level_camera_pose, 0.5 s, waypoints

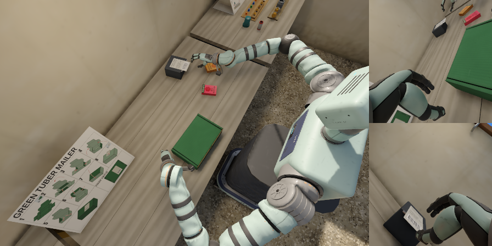R 32 809 741, -58 79 21, -74 -62 26, 40, tips 13 13 105, 18 66 105, 3 65 105. L -106 794 160, 0 100 0, 48 0 -88, 39, tips 13 -14 105, 18 -65 105, 4 -66 106. Base. Camera 937, -4 92 40, 100 4 0
R508702435442579521426438526040t500500500i500500500m500500500 L474699290500600500548500412039t500500500i500500500m500500500 B500500500

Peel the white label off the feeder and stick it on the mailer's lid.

R502714439420553530451415518040 Li500500501
